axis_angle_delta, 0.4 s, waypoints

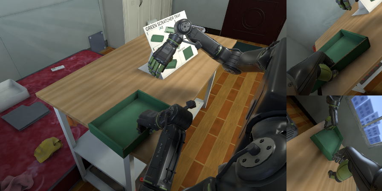R 490 -235 911, 29 0 -96, 0 100 0, 36, tips 15 21 124, 21 72 125, 4 72 125, -12 73 122, -27 74 109. L 385 15 810, 14 -3 -99, -96 22 -14, 0, tips 15 -39 124, 21 -51 126, 4 -51 125, -13 -49 122, -28 -49 109. Base. Camera 131 437 1384, 43 -65 -63, -83 -56 0

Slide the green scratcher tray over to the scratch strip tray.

right position: 0.1 0.3 0.0; rotation: -0.23 0.95 0.22 0.2; gripper: 3.6; thumb: 0.0 -0.1 0.0; index: 0.0 0.0 0.0; middle: 0.0 0.0 0.0; ring: 0.0 0.1 0.0; little: 0.0 0.0 0.0
left position: 0.1 0.2 0.0; rotation: -0.97 -0.24 0.06 0.1; thumb: -0.1 -3.4 -1.8; index: -0.4 3.0 -1.8; middle: 0.1 0.4 -0.3; ring: 0.2 0.6 -0.3; little: 0.1 0.1 -0.1
base: -0.3 -0.5 0.0
